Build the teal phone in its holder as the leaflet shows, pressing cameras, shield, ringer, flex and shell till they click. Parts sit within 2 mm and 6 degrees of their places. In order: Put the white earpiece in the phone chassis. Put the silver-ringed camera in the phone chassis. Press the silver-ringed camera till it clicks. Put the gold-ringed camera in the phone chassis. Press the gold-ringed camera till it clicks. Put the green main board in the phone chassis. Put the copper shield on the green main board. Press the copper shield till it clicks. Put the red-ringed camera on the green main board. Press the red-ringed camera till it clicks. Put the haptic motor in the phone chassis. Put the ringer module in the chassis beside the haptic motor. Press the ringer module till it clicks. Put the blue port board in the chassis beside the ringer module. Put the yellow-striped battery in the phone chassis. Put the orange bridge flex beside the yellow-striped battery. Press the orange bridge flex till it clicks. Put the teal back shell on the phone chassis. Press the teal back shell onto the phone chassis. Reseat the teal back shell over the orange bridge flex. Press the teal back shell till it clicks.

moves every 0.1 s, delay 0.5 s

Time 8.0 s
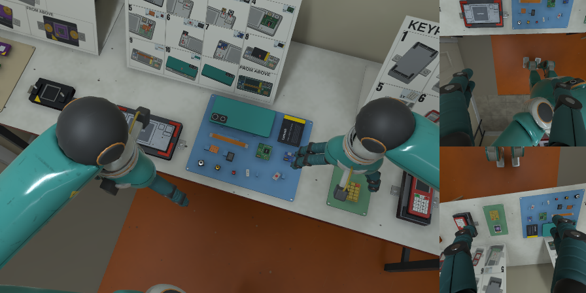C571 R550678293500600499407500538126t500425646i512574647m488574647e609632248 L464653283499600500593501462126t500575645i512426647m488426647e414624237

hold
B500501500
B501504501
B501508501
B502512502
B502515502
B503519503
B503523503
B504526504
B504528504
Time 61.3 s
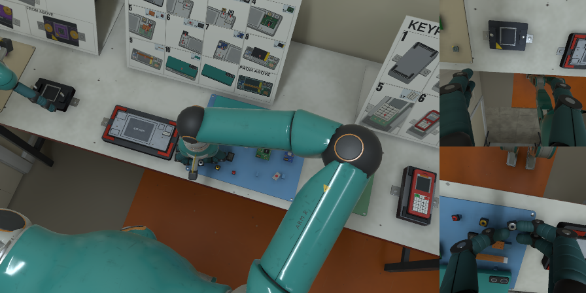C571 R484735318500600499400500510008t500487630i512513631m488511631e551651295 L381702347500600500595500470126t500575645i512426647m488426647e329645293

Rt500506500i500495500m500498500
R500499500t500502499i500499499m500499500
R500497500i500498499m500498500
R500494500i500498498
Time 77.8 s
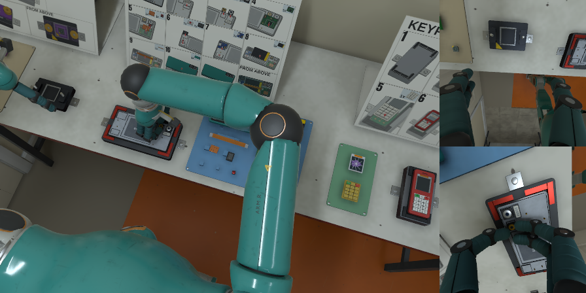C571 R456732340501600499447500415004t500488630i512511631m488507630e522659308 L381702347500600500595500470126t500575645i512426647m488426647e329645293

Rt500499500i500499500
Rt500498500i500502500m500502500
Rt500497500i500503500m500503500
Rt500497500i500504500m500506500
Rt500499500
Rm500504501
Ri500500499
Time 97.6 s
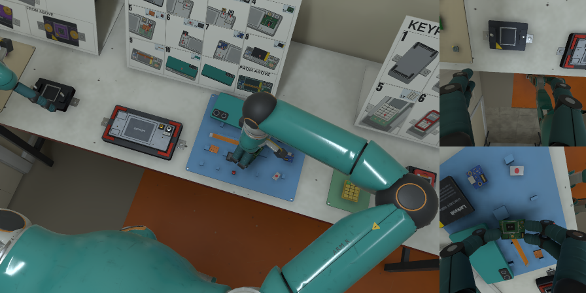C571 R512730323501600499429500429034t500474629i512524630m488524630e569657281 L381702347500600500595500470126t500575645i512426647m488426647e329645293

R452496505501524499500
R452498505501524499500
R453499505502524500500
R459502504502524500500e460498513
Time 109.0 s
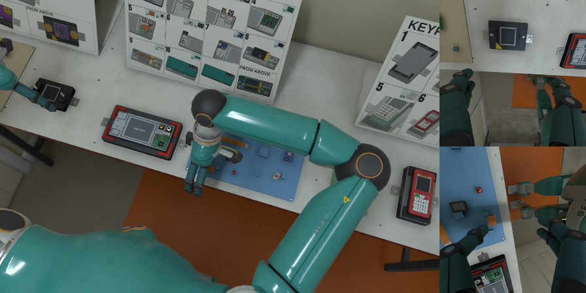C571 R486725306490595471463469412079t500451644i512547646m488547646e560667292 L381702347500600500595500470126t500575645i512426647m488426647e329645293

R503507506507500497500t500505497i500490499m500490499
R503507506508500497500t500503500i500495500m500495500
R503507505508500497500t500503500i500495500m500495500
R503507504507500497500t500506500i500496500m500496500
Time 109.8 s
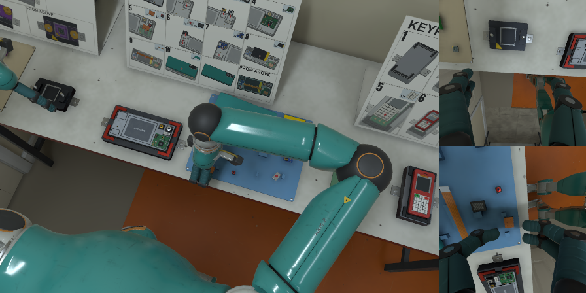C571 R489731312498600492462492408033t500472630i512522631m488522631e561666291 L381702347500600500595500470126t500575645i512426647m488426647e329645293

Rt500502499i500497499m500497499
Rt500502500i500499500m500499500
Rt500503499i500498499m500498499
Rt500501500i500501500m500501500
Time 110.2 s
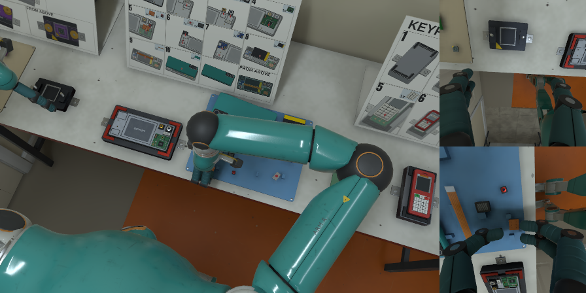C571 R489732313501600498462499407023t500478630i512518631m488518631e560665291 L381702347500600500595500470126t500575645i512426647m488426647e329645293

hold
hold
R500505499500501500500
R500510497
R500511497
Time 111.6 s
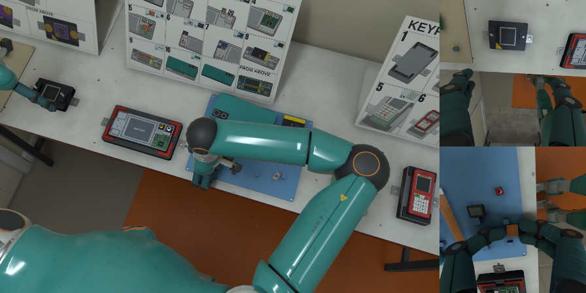C571 R489737312501600498460499408020t500480629i512518630m488518630e560668292 L381702347500600500595500470126t500575645i512426647m488426647e329645293

hold
Rt500505500
Rt500503500i500495500m500495500
Rt500500499i500499499m500499499
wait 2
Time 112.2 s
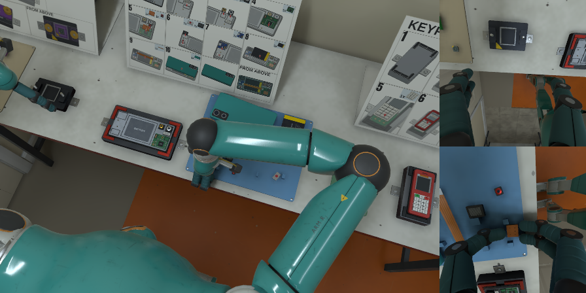C571 R489737312501600499460499408016t500483629i512516630m488516630e560668292 L381702347500600500595500470126t500575645i512426647m488426647e329645293

Rt500503499i500498500m500498500
R500499500
R500496500
R500492500t500502499
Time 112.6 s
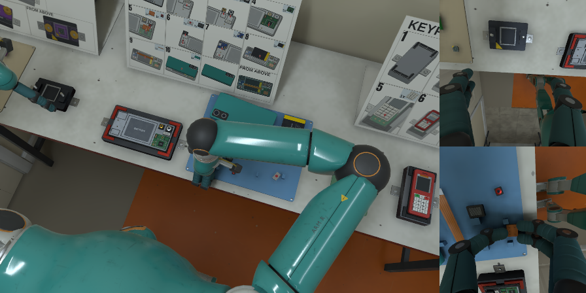C571 R489737312501600499460499408012t500484630i512513631m488513631e560668292 L381702347500600500595500470126t500575645i512426647m488426647e329645293

R500487500i500498499
R500487500
R500492500
R500497500
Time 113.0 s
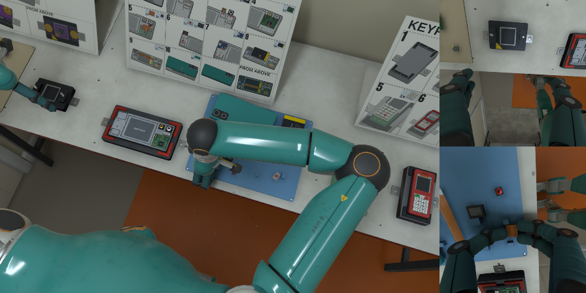C571 R489737312501600499460499408012t500484630i512513631m488513631e560667292 L381702347500600500595500470126t500575645i512426647m488426647e329645293

hold
hold
hold
R490497504500499500500
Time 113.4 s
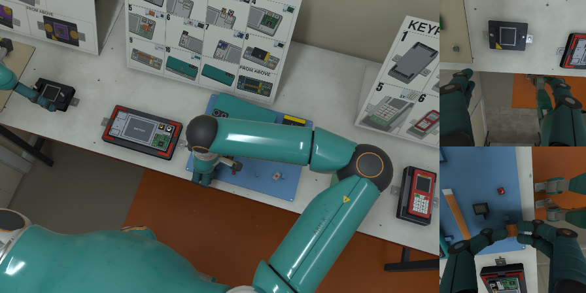C571 R490732312501600499460499408012t500484630i512513631m488513631e561665291 L381702347500600500595500470126t500575645i512426647m488426647e329645293

R480494510500498500500
R470492515500497500500
R463491519
R460491520500498501500e461496521
R460493520500498501500e461495518
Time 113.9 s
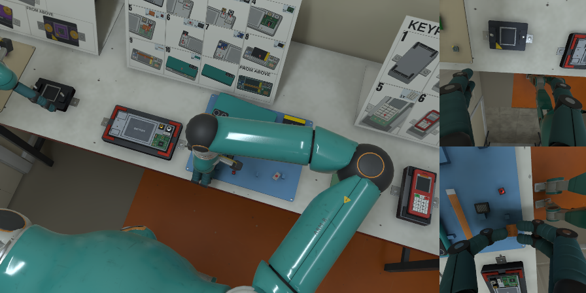C571 R489732312501600499460499408012t500484630i512513631m488513631e559665292 L381702347500600500595500470126t500575645i512426647m488426647e329645293

R463497519501497501500
R469500516
R479504511501498500500
R487506506501497500500
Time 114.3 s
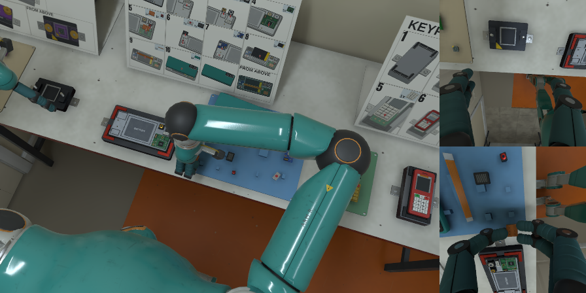C571 R475728319501600498463499407012t500484630i512513631m488513631e545664301 L381702347500600500595500470126t500575645i512426647m488426647e329645293

R494506503
R498504501501498501500
R500502500
R501501500
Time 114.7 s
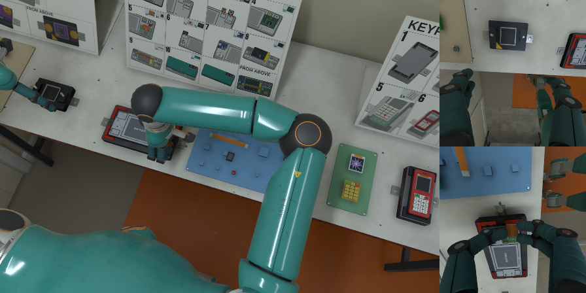C571 R461727327500600499467499406012t500484630i512513631m488513631e532664307 L381702347500600500595500470126t500575645i512426647m488426647e328645293

hold
hold
hold
R499503499499500500500
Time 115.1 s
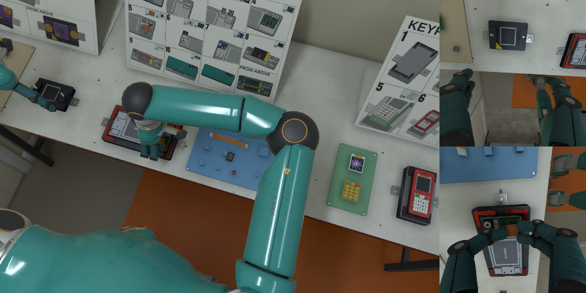C571 R458729328500600500470500405012t500484630i512513631m488513631e531665307 L381702347500600500595500470126t500575645i512426647m488426647e328645293

R498506498
R498507499
R499505500500501499500
R500503500
hold
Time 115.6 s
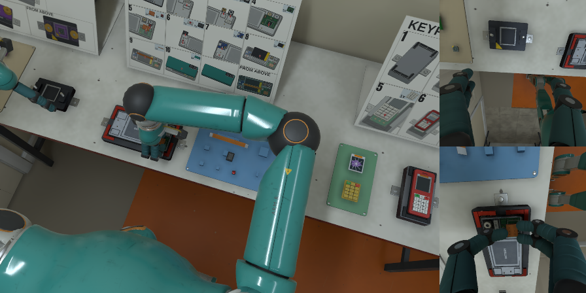C571 R458730328500600499470499405012t500484630i512513631m488513631e531666307 L381702347500600500595500470126t500575645i512426647m488426647e328645293

R500501500
hold
hold
hold
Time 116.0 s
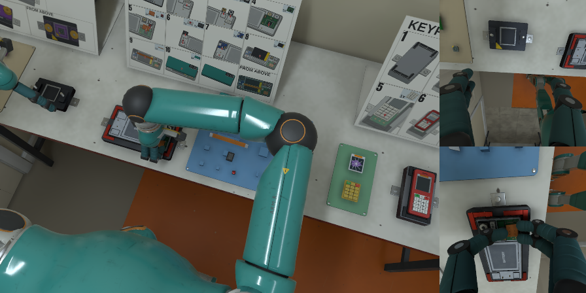C571 R458732328501600499469499405012t500484630i512513631m488513631e530667308 L381702347500600500595500470126t500575645i512426647m488426647e328645293

hold
Rt500501499i500499499m500499499
Rt500501500i500499500m500499500
Rt500498500i500502500m500502500
Rt500497500i500503500m500503500
hold
Rt500499500i500502500m500503500
R500499500
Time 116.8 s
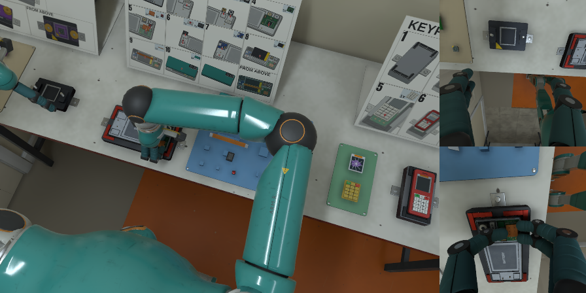C571 R458732328501600499469499405012t500484630i512513631m488513631e530667308 L381702347500600500595500470126t500575645i512426647m488426647e328645293

R500497500i500501500m500501500
R500496500
R500496500t500501500
R499496498
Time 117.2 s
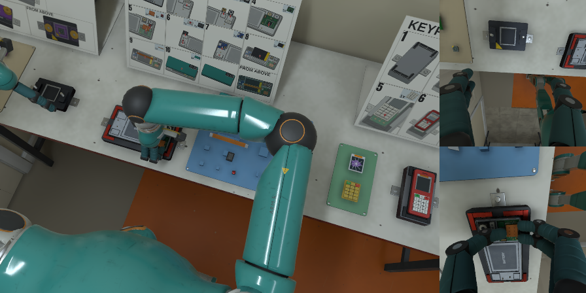C571 R458732328501600499469499405018t500481630i512516631m488516631e530667308 L381702347500600500595500470126t500575645i512426647m488426647e328645293

R498495496
R497496493
R496498491
R497501492
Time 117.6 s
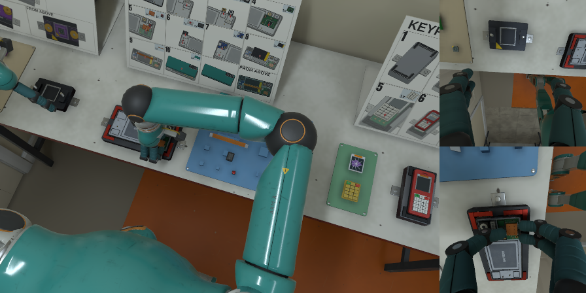C571 R458731328501600499469499405018t500482630i512517631m488517631e530667308 L381702347500600500595500470126t500575645i512426647m488426647e328645293

R498502496500500499500
R499502498
hold
hold
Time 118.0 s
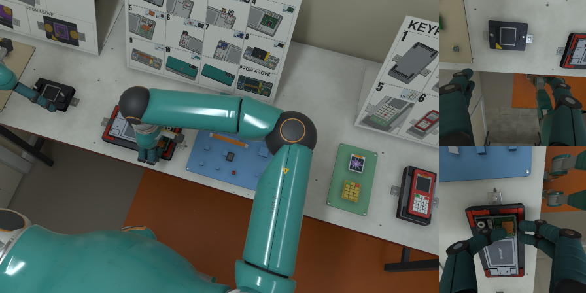C571 R457729325501600499469499405018t500482630i512517631m488517631e529666308 L381702347500600500595500470126t500575645i512426647m488426647e328645293

hold
hold
hold
R500503500
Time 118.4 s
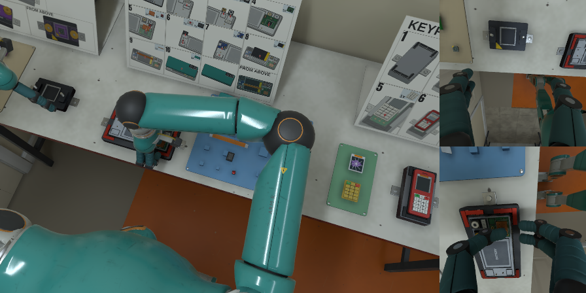C571 R456730324502600499469500405018t500482630i512517631m488517631e528666308 L381702347500600500595500470126t500575645i512426647m488426647e328645293

R500506500500500501500e501501500
R500508500e501501500
R500508500
R500508499
R500510499499500500500
R500510499
R500511498t500497504
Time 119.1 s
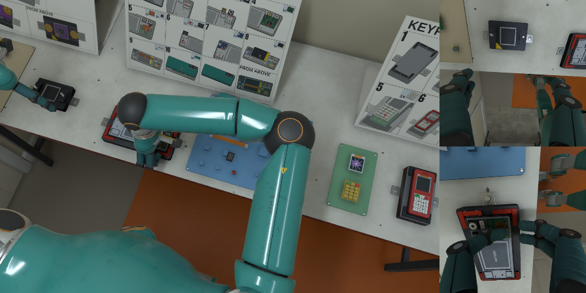C571 R456732324501600499469499405017t500483629i512517631m488517631e529666308 L381702347500600500595500470126t500575645i512426647m488426647e329645293

Rt500497505
Rt500496506
Rt500496507
Rt500495508
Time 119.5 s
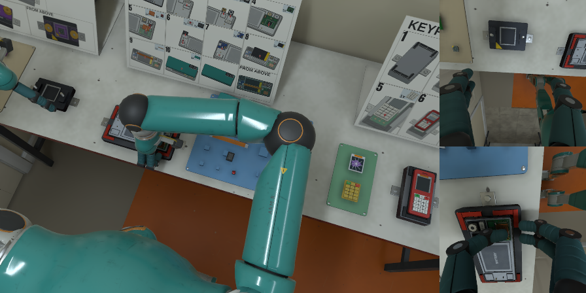C571 R456733324501600500469500405015t500485626i512517631m488517631e529667308 L381702347500600500595500470126t500575645i512426647m488426647e329645293

R500508497t500498507i500498500m500497500
R500504497t500499503i500497498m500497498
R500500498t500504500i500493497m500493497
R500494498t500510496i500489495m500490495
R500488498i500491496
R506482498500501501500t500497503i500504502m500504502
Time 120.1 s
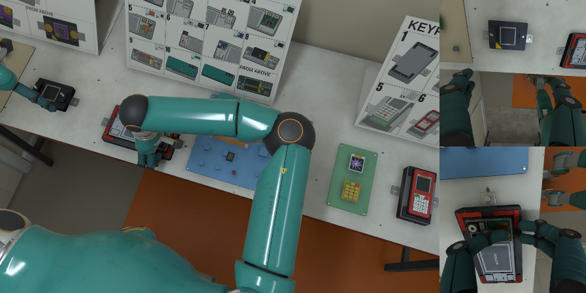C571 R456733324501600501469501405015t500484626i512516631m488516631e529667308 L381702347500600500595500470126t500575645i512426647m488426647e329645293

R514482496500502502500m500507504
R526484493500502502500i500507504
R536488490500501502500
R541492488500501503500e543495480
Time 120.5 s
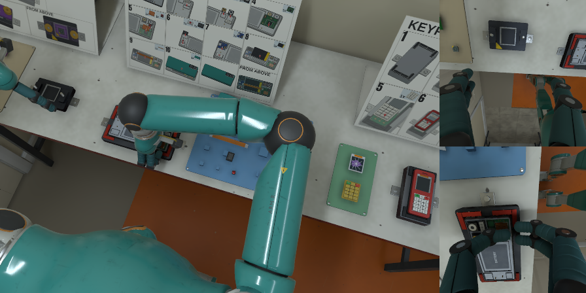C571 R456730324501600499469499405000t500492624i512507627m488507627e529665308 L381702347500600500595500470126t500575645i512426647m488426647e329645293

R542497488500501503500e545497476
R542500488500502502500e543501474
R542502488500502502500e541501471
R542506488499501502500
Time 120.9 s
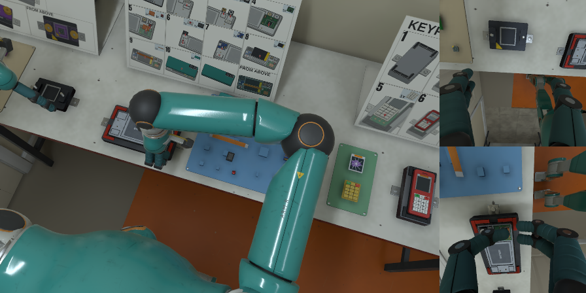C571 R466723321498600500467499406011t500486629i512514630m488514630e541662303 L381702347500600500595500470126t500575645i512426647m488426647e329645293

R541508488499501502500
R536512489500502502500
R530514491500502502500
R520514495500501502500
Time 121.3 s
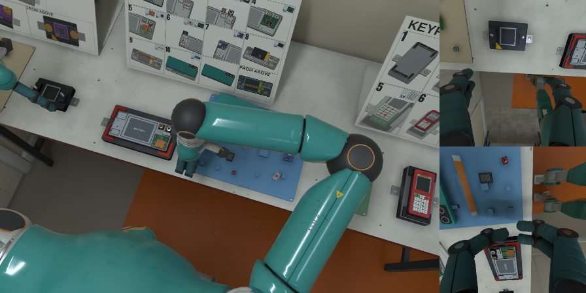C571 R484723315493600501465498406012t500485629i512514631m488514630e560662291 L381702347500600500595500470126t500575645i512426647m488426647e329645293

R511512497500501502500
R505509499500501502500
R501505500500501502500
hold
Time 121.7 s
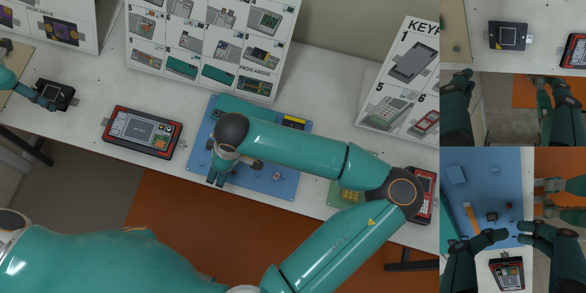C571 R500728310490599501463497407012t500485629i512514631m488514630e574665277 L381702347500600500595500470126t500575645i512426647m488426647e329645293

hold
hold
R500500500
hold
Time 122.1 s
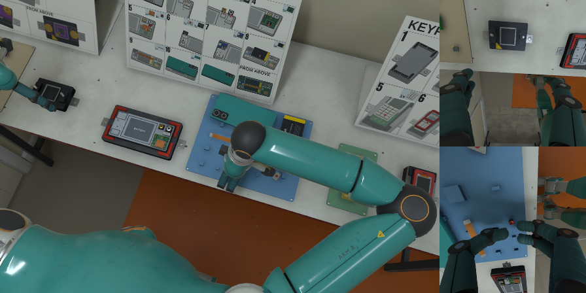C571 R503731310486599501461496408012t500485629i512514631m488514630e577667273 L381702347500600500595500470126t500575645i512426647m488426647e329645293

hold
R500503501500501500500
R499506501
R499507501500501500500
R500507501
R500505500500501500500
R500503500
R500501500500501499500
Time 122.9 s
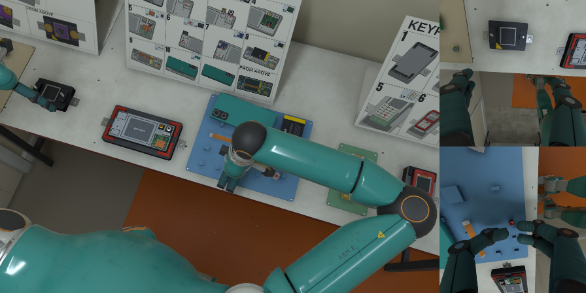C571 R503732310486599501460495408012t500485629i512514631m488514630e577668273 L381702347500600500595500470126t500575645i512426647m488426647e329645293

hold
R500500500500500500500
hold
R500500500
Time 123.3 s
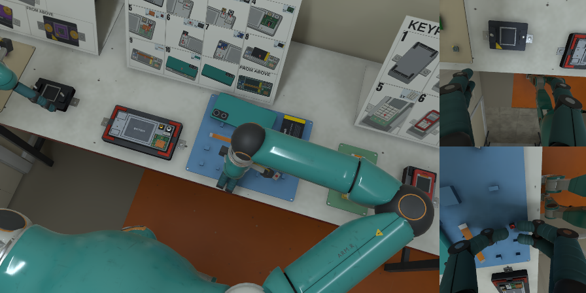C571 R503735310486599501459495409012t500485629i512514631m488514630e577669274 L381702347500600500595500470126t500575645i512426647m488426647e329645293

hold
hold
Rt500506500i500495500m500495500
hold
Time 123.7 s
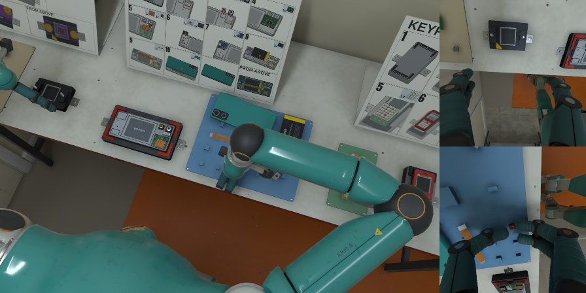C571 R503735310487599501459495409012t500485629i512514631m488514630e576669274 L381702347500600500595500470126t500575645i512426647m488426647e329645293

Ri500495500m500495500
Rt500504500i500495500m500495500
Rt500498500i500500499m500495500
Rt500499500i500498499m500500499
Rt500501498i500497498m500500499
Rt500503499
hold
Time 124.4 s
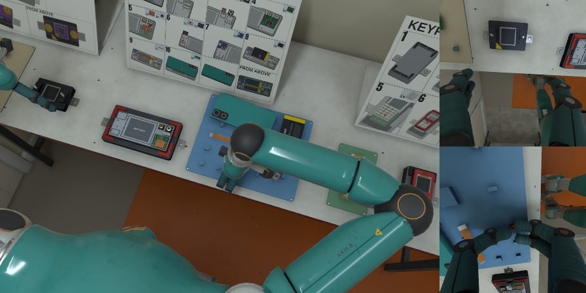C571 R503735310487599501459496409003t500490630i512510631m488509631e576669274 L381702347500600500595500470126t500575645i512426647m488426647e329645293

Ri500497499
Rt500502499
hold
R500499500
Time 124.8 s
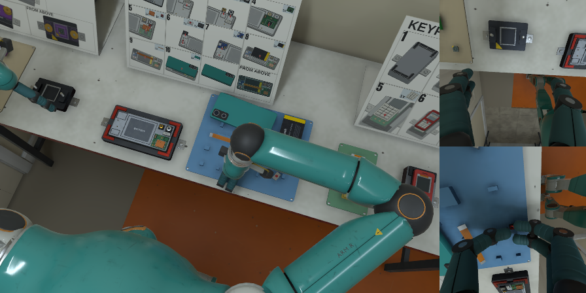C571 R503735310487599501459495409002t500489629i512510631m488507630e576669274 L381702347500600500595500470126t500575645i512426647m488426647e329645293

R500497500
R500494500
R500491500
R500492500
R500495500
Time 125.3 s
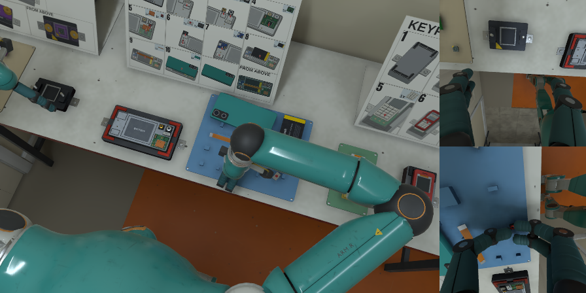C571 R503735310487599501459495409002t500490630i512510631m488507630e576669274 L381702347500600500595500470126t500575645i512426647m488426647e329645293

R500497500
hold
hold
hold
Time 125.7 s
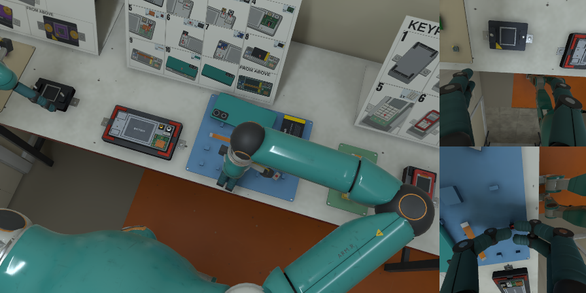C571 R503732310487599501459496409002t500490630i512510631m488507630e576668274 L381702347500600500595500470126t500575645i512426647m488426647e329645293

R491498504500495500500e492498510
R481495509500488499500e484496521
R475494512500481498500
R473494513500476498500
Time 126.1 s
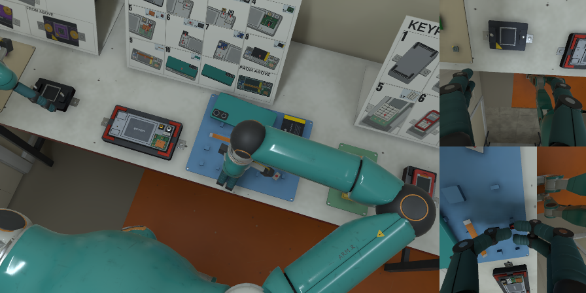C571 R503731310487599501459496409002t500490630i512510631m488507630e576668274 L381702347500600500595500470126t500575645i512426647m488426647e329645293

R473494513500473499500
R472493513500472499500
R472494513500472499500
R472495513500472500500
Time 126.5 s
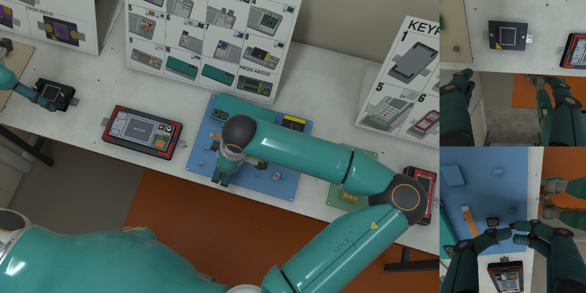C571 R496729313488599499474496403002t500490630i512510631m488507630e571667281 L381702347500600500595500470126t500575645i512426647m488426647e328645293

R473496513500473500500e471499520
R473496513500473500500e469499519
R472497513499472500500e468501518
R472499513499472501500i500496497e468503516
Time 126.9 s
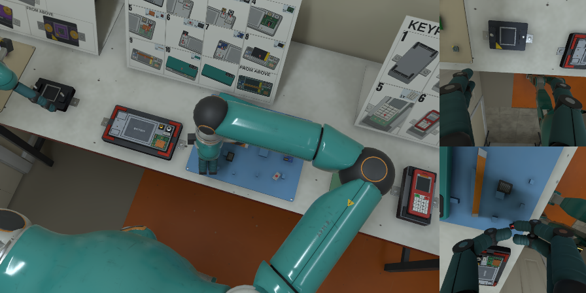C571 R484727319491599494515496401002t500490630i512510631m488507630e559668293 L381702347500600500595500470126t500575645i512426647m488426647e328645293

R473502513499472501500e468505514
R474504512499474501500e469506512
R481508509499479501500e475507509
R489509505499485501500e486507505
